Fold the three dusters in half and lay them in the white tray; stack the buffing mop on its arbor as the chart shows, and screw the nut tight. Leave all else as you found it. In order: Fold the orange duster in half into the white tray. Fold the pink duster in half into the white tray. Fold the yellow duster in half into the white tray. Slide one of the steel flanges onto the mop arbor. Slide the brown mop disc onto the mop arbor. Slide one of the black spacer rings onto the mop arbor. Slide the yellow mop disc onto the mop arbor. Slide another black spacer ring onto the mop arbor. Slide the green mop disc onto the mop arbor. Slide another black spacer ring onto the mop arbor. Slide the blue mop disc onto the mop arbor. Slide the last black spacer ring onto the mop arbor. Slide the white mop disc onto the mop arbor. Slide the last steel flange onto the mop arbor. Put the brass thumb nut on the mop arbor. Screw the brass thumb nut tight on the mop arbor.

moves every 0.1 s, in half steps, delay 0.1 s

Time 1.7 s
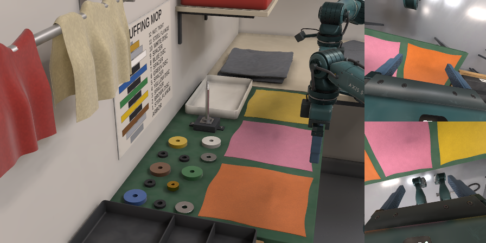C526 R606632577501600500531500595110e646589638 L581641499499600500470500405110e622598436

hold
B501502500
B504506500
B509512500
B513518500
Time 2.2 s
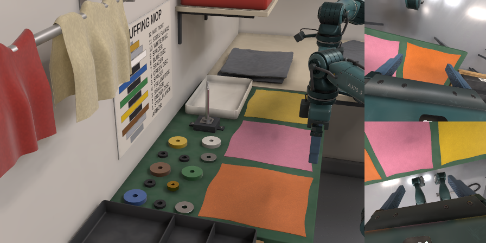C526 R605632576500600500531500595110e645589638 L580641498499600500470500405110e621598435

B516523500
B519527500
B522531500
B524534501
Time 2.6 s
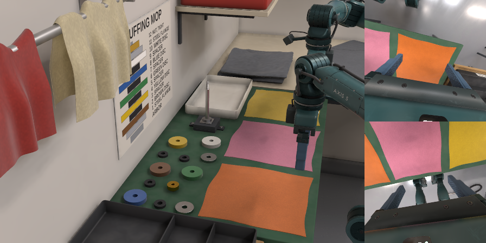C526 R594632568500600500531500595110e636589631 L570641490499600500470500405110e612598429

B525535501
B526535500
B525534500
B524534500
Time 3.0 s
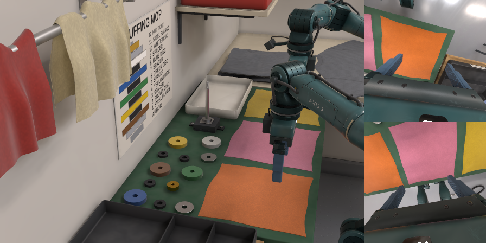C526 R579632556501600500531500595110e621589619 L554641479499600500470500405110e597598417

B522531500
B520527500
B517523500
B513518500
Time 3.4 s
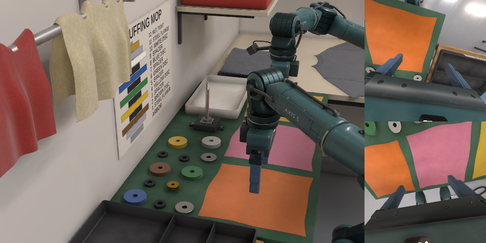C526 R566633547501600500531500595110e607589609 L541641469499600500470500405110e584598407

B508512500
B504506500
hold
hold
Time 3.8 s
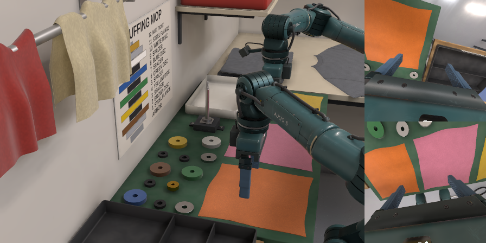C526 R562633543501600500531500595110e601589605 L537641465499600500470500405110e578598403

R499510494500514500495 L502508502500514500495
R496522485500528500491 L503516507500530500491
R495526481500534500500 L503520507500534500500
R497526483500536500495 L503518507500534500495
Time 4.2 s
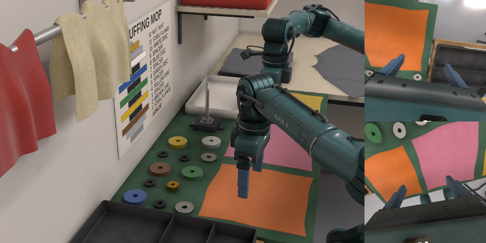C526 R561635541501600500543500590101e601590604 L538643466499600500457500410101e578599403

R497526483500536500500 L503518507500534500500
R495524483500534500495 L503518507500536500496
R495524483500534500500 L503518507500534500500
R497524483500534500496 L503518509500534500495
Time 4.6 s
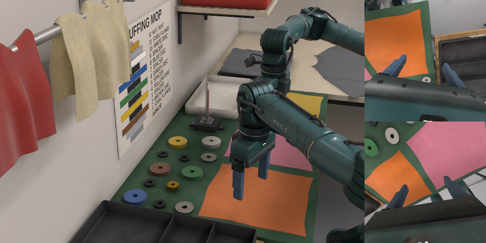C526 R560641538501600500566499575091e599591601 L538647468499600500435500424092e577601403

R497524481500534502500 L503518509500534500500
R495526483500534502495 L505518507500534500495
R497526483500534500500 L505518507500534500500e500498500
R497524483498534500496 L503518507500534500496
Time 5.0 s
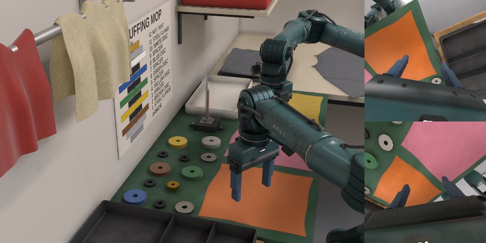C526 R559646534500600501583499556082e597593598 L539651469499600500418499443082e576602404

R495524483498532500500 L503516507500534500500
R495524483500532500495 L503518507500534498495
R495524481500534500500 L503518507500534500500
R497524483500534500495 L503518507502534500496
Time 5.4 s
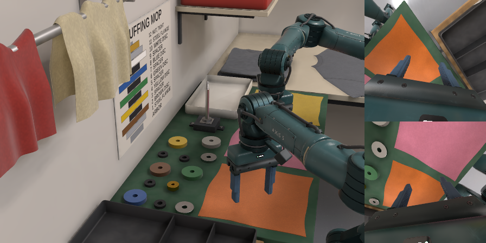C526 R558652530501600500594499533073e595595595 L540655471500600500406500467073e576603405

R497526483500534500500 L505518507500534500500
R497526483500534502496e494500485 L503518507500534500495
R497524483500534502500 L503518507500534500500
R497522481500534500495 L503518507500534500496
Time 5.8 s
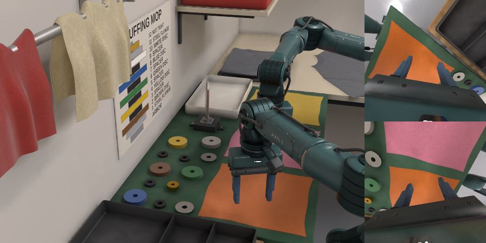C526 R558657526500600500600500507064e593596592 L540659472500600500400500492064e575604405

R495524483500534500500 L503518507500534500500
R495526483500534500496 L503518507500534500495
R495526483500534500500 L505518507500534500500
R497524483500530500500 L503516507500532500500
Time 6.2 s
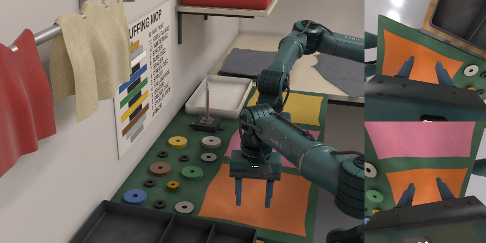C526 R557663522500600500598500481055e592597588 L541663474500600500402500518055e574605406

R497514491500520502500 L501510504500520500500
hold
hold
hold
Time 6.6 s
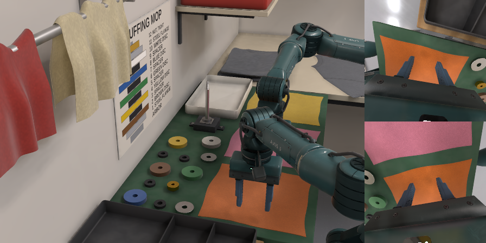C526 R556665521500600500595500469055e591599586 L541665475500600500405500530055e573606407

hold
hold
hold
L498500498
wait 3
R500508498 L500510500
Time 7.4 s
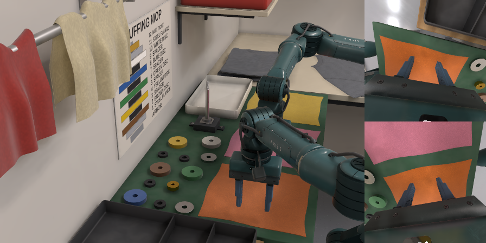C526 R556665521500600500595500470055e591599586 L541665474500600500405500530055e573606406

R500518498 L502518500
R502524500 L502522500
R502524500 L502522500e500498500
R500522500 L500522500
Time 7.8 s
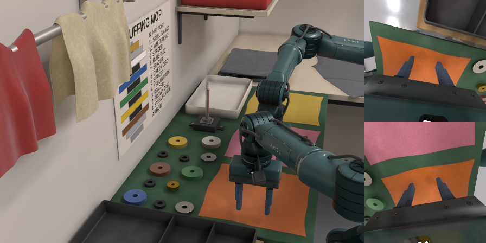C526 R556668521500600500595500470055e591600585 L541668474500600500405500530055e573607406

R500520500 L500520500
R500512500 L500512500
L500504500
hold
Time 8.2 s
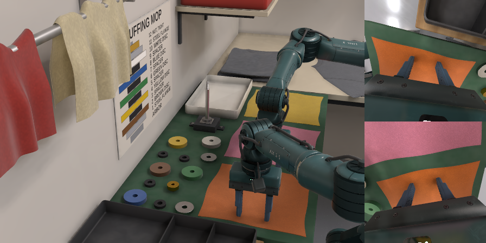C526 R556672521500600500595500470055e590603585 L541672474500600499405500530055e573608407

hold
R500502500 L500502500
R500504500 L500504500
R500506500 L500506500
hold
R500502500 L500502500
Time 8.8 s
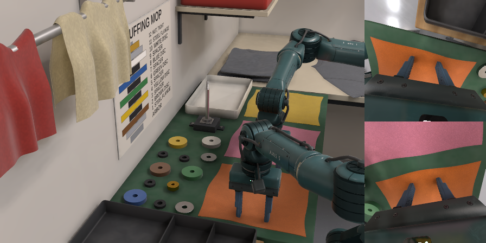C526 R556673521500600500595500470055e590603585 L541673474500600500405500530055e573608407

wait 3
R500502500 L500502500
L500504500
R500502500
R500502500
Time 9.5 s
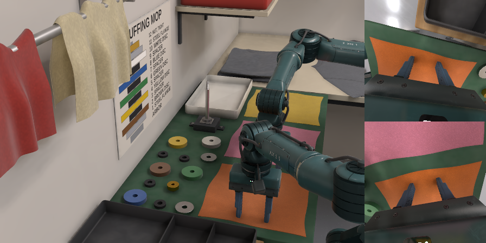C526 R556674521500600500595500470055e590603585 L541673474499600500405499530055e573608407

L500506500
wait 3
R500502500500500500495 L500504500500500498495
hold
hold
R498502502500500500500
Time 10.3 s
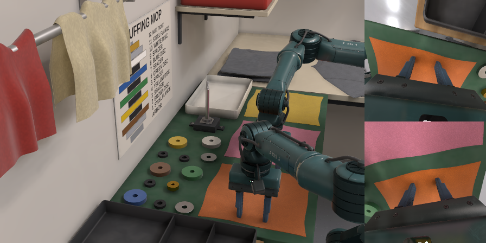C526 R557674520500600500595500470050e590603585 L541673475499600500405499530050e573608407

R498502502500500500495 L502504498500500498495
hold
hold
hold
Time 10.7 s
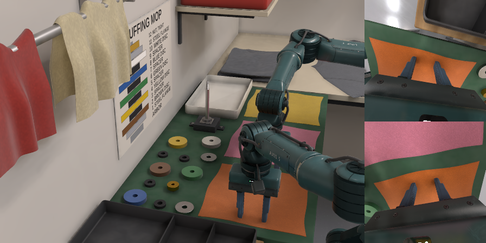C526 R557674521500600500595500470046e590603585 L541673474499600500405499530046e573608407

R498502500500500500495 L502504500500500498496
hold
hold
hold
R498502500500500502496 L502504498498500500494
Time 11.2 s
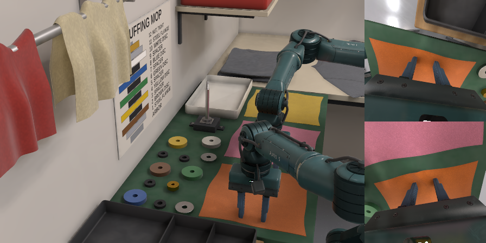C526 R557674521501600500595499470041e590604585 L541673475499600500405499530042e573608407

hold
hold
L502504500500500498500
R498502500500500500495 L502504500500500498496
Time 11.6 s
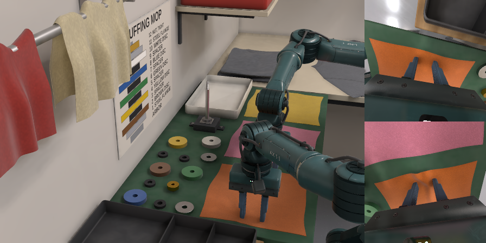C526 R557674521500600500595500470037e590604585 L541673474499600500405499530036e573608407

hold
hold
hold
R500502500500500500495 L500504498500500498495
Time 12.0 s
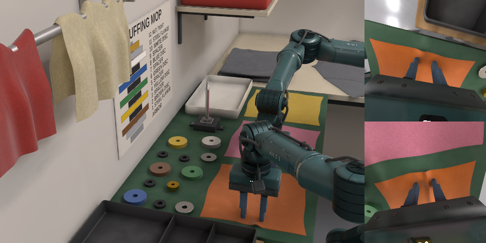C526 R556674521500600500595500470032e590604585 L541673475499600500405499530033e573608407

hold
hold
hold
R498502500500500502495 L502504498500500500495
hold
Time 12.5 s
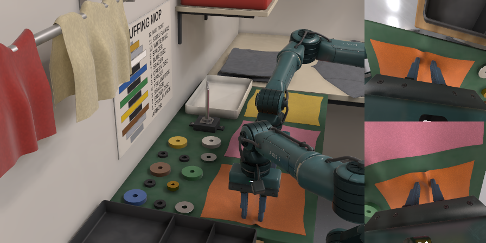C526 R556674521501600500595499469028e590604585 L541673475500600500405500530028e573608407

hold
hold
R500502502500500500495 L500504500498500498495
hold
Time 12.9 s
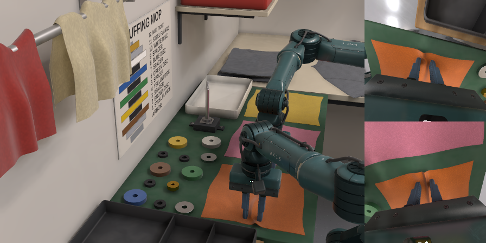C526 R556674520500600500595500470019e590604585 L541673474499600500405499530019e573608406

hold
hold
R498502500502500500495 L500504498500500500495
hold
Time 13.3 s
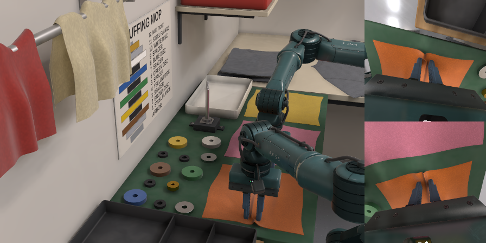C526 R557674521500600499595500470014e590604586 L541673475500600500405500530014e573608407

hold
hold
R500502500500500500496 L502504500500500498496
hold
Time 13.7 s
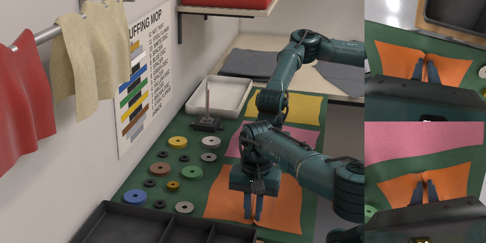C526 R556674521500600500595500469010e590604585 L541673475499600500405499530010e573608407

hold
R498502500500500500497 L500504498500500500497
hold
L500504498500500500503
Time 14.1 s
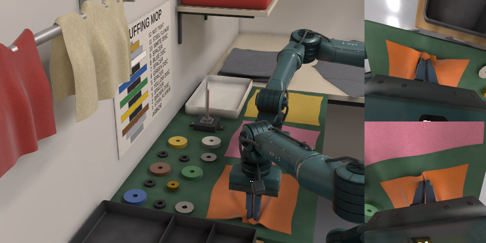C526 R556673520500600500595500469005e590603585 L541673474499600500405499530004e573608407

L500504500500500500495
hold
hold
hold
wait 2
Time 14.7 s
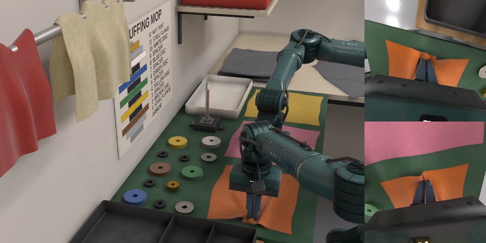C526 R556673520500600500595500470005e590603585 L542673475499600500405499530002e573608407

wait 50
R502496502 L500494498
R502486502 L500486498
R502480502 L500480500
R500476502500500500495 L498478500
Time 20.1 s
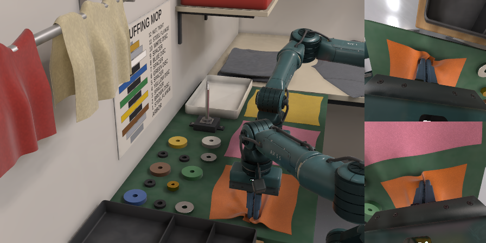C526 R556672520500600500595500469003e590603585 L542672474499600500405499530002e573608406

R500476502 L498478500
R500476500 L500476498
R500476500 L500476498
R500476500 L498478500
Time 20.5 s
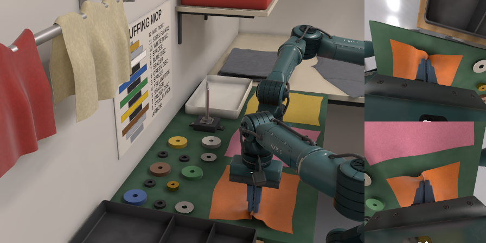C526 R556667521500600500595500469002e591600586 L542667475499600501405499530002e574606406

R498476502503500509500 L496478501501500506500
R495476503506500515500 L496476501504500515500
R495476503507500519500 L496476501505500519500
R493476503507500519500 L492476501505500519500
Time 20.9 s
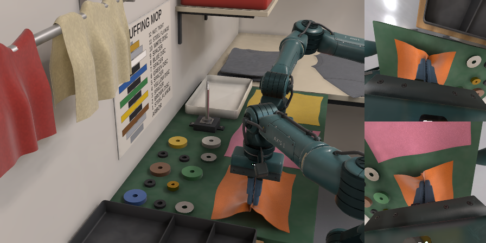C526 R556662521494600502595506470002e592596586 L541662475494600502405494530002e575605405

R493474503507500519500 L492476501505500519500
R491474503507500519500 L492474501507500521500
R491474505507500519500 L491474503507500521500
R491474505505500519500 L490474502505500519500
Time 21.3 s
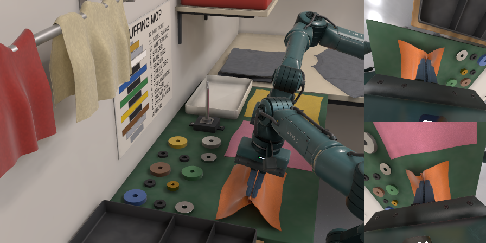C526 R554656521479598507593522470002e593590586 L539656475480598506407479529002e578605402

R491474505505500519500 L490474502505500519500
R491472505507500519500 L490472502507500519500
R491472505507500519500 L490472502507500519500
R489472504507500519500 L488472502505500519500
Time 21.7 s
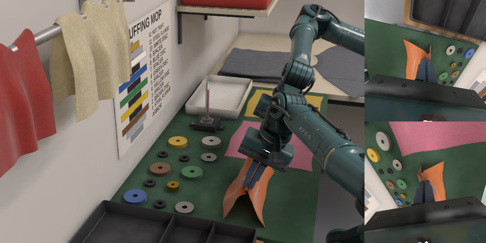C526 R552650522466593510589536472002e595585586 L537650476466593511411464528002e581605399

R489472504507500517500e509470491 L490472502505500519500
R489472504507500517500 L490472502505500519500
R491472505507500519500 L488470502505500521500
R491474505505500519500 L488472502505500519500
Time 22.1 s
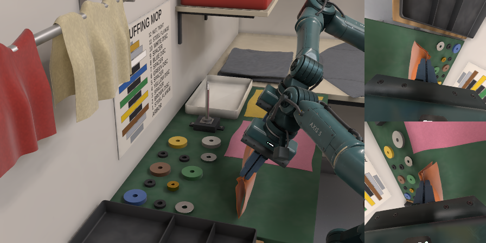C526 R550644523453587515583549474002e597579584 L535644477453587515417451526002e584604397

R493482503504500511500 L492484501504500513500
hold
L500500498
L500500498
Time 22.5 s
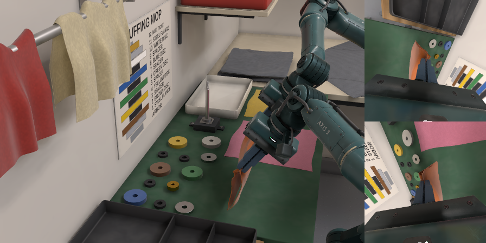C526 R548640523445582517578557475002e598576583 L533640477445582518422442525002e585605396

hold
hold
hold
hold
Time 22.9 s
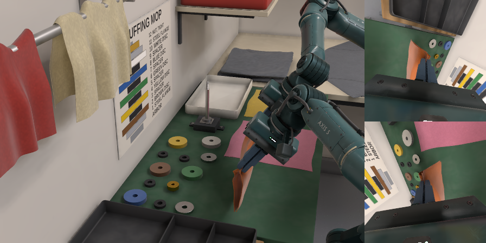C526 R548640523445582517578557475002e598576583 L534640477445582518422442525002e586605396

hold
hold
hold
hold
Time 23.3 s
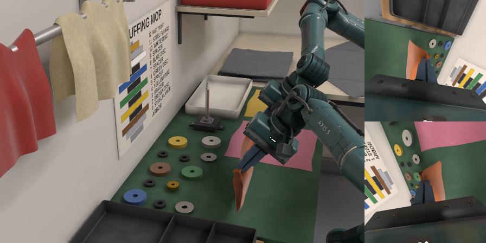C526 R548640523445582517578557475002e598576583 L534640477445582518422442525002e586605396

hold
hold
hold
hold
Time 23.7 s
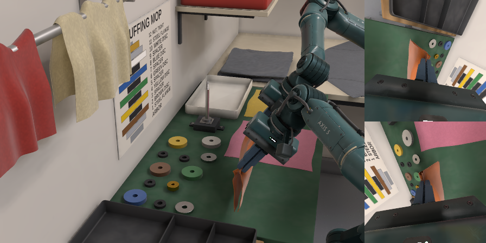C526 R548640523445582517578557475002e598576583 L534640477445582518422442525002e586605396

hold
hold
hold
hold
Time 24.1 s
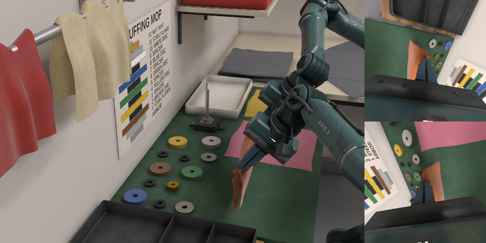C526 R548640523445582517578557475002e598576583 L534640477445582518422442525002e586605396

hold
hold
hold
hold
hold
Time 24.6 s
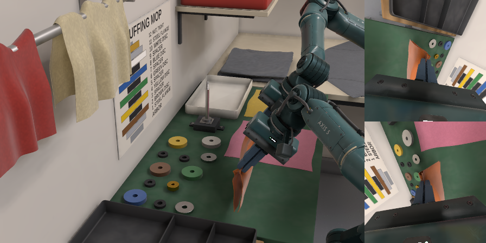C526 R548640523445582517578557475002e598576583 L534640477445582518422442525002e586605396

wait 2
B501498500
B501494500
B502489500
B502484500
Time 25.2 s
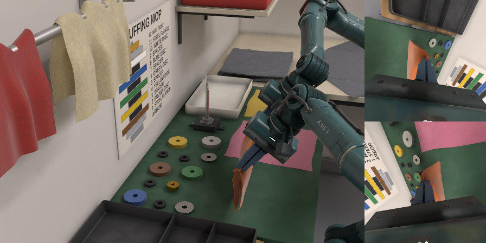C526 R549640525446582517578557475002e598576584 L534640478445582518422442525002e586605397

B503479500
B504476500
B504472500
B504469501
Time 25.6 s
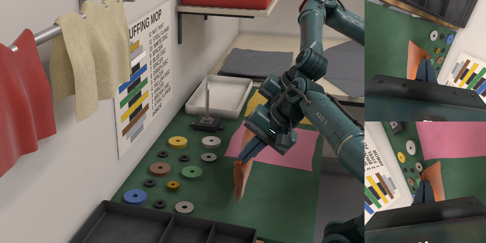C526 R550640534445582517578557475002e600576593 L535640488445582518422442525002e587605405

B505467501
B506465500
B506464500
B505463500
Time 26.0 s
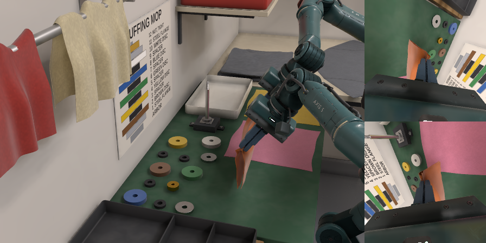C526 R552640549445582517578557476002e602576607 L537640502445582518422442525002e589605419

B505463500
B505463500
B506464501
B505466501
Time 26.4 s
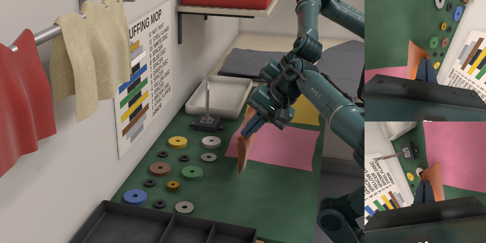C526 R555640565445582517578557476002e604576623 L540640519445582518422442525002e592605435

B505469500
B504472500
B504474500
B503478500
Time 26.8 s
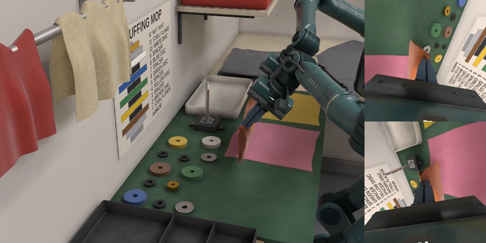C526 R557640578445582517578557476002e606576637 L542640532445582518422442525002e594605449

B503482500
B502487500
B501492500
hold
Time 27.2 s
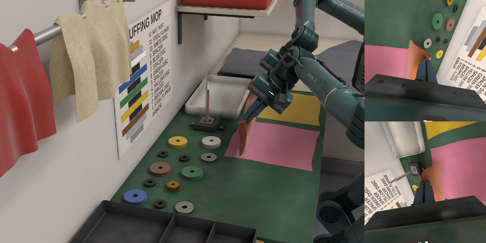C526 R558640585445582517578557476002e608576645 L543640539445582518422442525002e595605457

hold
hold
hold
hold
R502500527500500502500 L502500525500500502500
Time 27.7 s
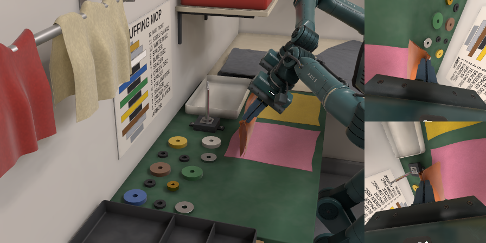C526 R558640585445582517578557476002e608576646 L543640539445582518422442525002e596605458

R506498552501500504500 L506500552501500504500
R508498566501500504500 L506498564501500504500
R506498566501500504500 L507498562501500504500
R506500564503502505500 L507500560501500504500
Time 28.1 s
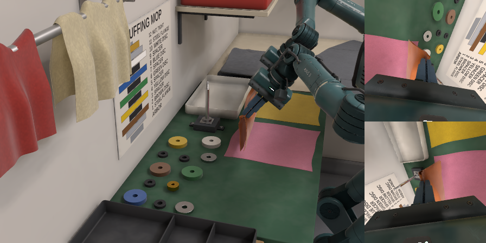C526 R559640594443581517577559476002e611575654 L544639548443580519424440524002e589603464

R506500564503502505500 L507500562499500504500
R508498564503502505500 L507500562499500506500e456480560
R506498564501500504500 L507500560501498506500
R507498562501500504500 L505500559501498504500
